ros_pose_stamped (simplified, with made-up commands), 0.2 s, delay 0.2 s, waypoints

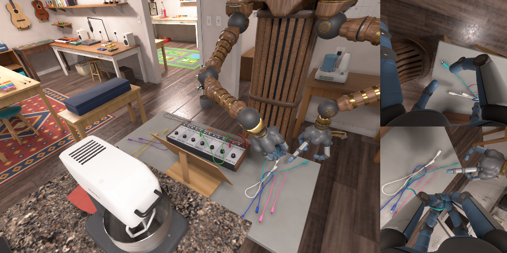R 625 224 224, -44 37 -82, 2 91 41, 4, tips 0 -10 178, 13 0 178, 0 13 179, -11 0 178. L 377 347 73, 1 -1 -100, 51 86 -1, 44, tips 0 32 163, 146 0 158, 0 -32 163, -146 0 157. Base. Camera 1343 325 879, -62 -51 -59, -58 81 -9
right_pose: {position: {x: 0.6248, y: 0.2240, z: 0.2244}, orientation: {x: 0.039, y: -0.952, z: -0.206, w: 0.224}}
right_gripper: {position: 0.0040}
right_thumb: {thumb_x: 0.0000, thumb_y: -0.0103, thumb_z: 0.1781}
right_index: {index_x: 0.0128, index_y: 0.0004, index_z: 0.1783}
right_middle: {middle_x: -0.0003, middle_y: 0.0133, middle_z: 0.1793}
right_ring: {ring_x: -0.0109, ring_y: 0.0003, ring_z: 0.1783}
left_pose: {position: {x: 0.3773, y: 0.3474, z: 0.0726}, orientation: {x: 0.266, y: 0.964, z: -0.005, w: 0.008}}
left_gripper: {position: 0.0442}
left_thumb: {thumb_x: 0.0000, thumb_y: 0.0320, thumb_z: 0.1631}
left_index: {index_x: 0.1461, index_y: 0.0000, index_z: 0.1576}
left_middle: {middle_x: 0.0000, middle_y: -0.0318, middle_z: 0.1630}
left_ring: {ring_x: -0.1463, ring_y: 0.0000, ring_z: 0.1573}
base: {forward: 0.0000, left: 0.0000, turn_left: 0.000}

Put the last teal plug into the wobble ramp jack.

right_pose: {position: {x: 0.6233, y: 0.2243, z: 0.2250}, orientation: {x: 0.039, y: -0.953, z: -0.205, w: 0.219}}
right_gripper: {position: 0.0000}
right_thumb: {thumb_x: 0.0000, thumb_y: 0.0261, thumb_z: 0.1477}
right_index: {index_x: -0.0371, index_y: 0.0003, index_z: 0.1285}
right_middle: {middle_x: -0.0001, middle_y: -0.0400, middle_z: 0.1268}
right_ring: {ring_x: 0.0380, ring_y: 0.0012, ring_z: 0.1284}
left_pose: {position: {x: 0.3764, y: 0.3469, z: 0.0589}, orientation: {x: 0.266, y: 0.964, z: -0.002, w: 0.001}}
left_thumb: {thumb_x: 0.0000, thumb_y: 0.0317, thumb_z: 0.1649}
left_index: {index_x: 0.1453, index_y: 0.0000, index_z: 0.1581}
left_middle: {middle_x: 0.0000, middle_y: -0.0320, middle_z: 0.1635}
left_ring: {ring_x: -0.1449, ring_y: 0.0000, ring_z: 0.1576}
base: {forward: -0.0002, left: 0.0003, turn_left: 0.000}
